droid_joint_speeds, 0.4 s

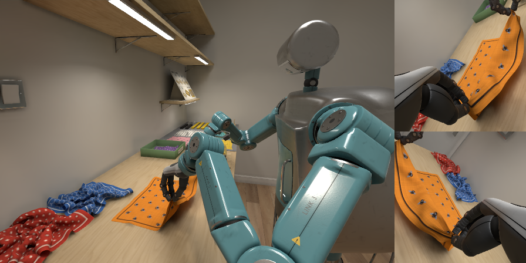R joints 46 38 -38 131 34 -89 33, 483 -143 893, 10 1 -99, 91 40 10, 0, tips 15 43 122, 21 56 124, 4 57 124. L joints 46 39 -38 130 37 -86 29, 483 143 893, 11 -1 -99, -88 47 -10, 0, tips 16 -43 122, 21 -56 124, 4 -55 124. Torso joints 234. Base. Camera 308 655 1220, 20 -96 -22, -98 -20 1

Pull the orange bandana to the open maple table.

[-0.26, 0.12, -0.09, 0.14, -0.08, 0.09, 0.12, 1.00, 0.000, 0.000, 0.000, 0.000, 0.000, 0.000, 0.000, 0.000, 0.000, -0.30, 0.10, -0.05, 0.15, -0.10, 0.09, 0.10, 1.00, 0.000, 0.000, 0.000, 0.000, 0.000, 0.000, 0.000, 0.000, 0.000, 0.000, 0.000, 0.000, 0.000]
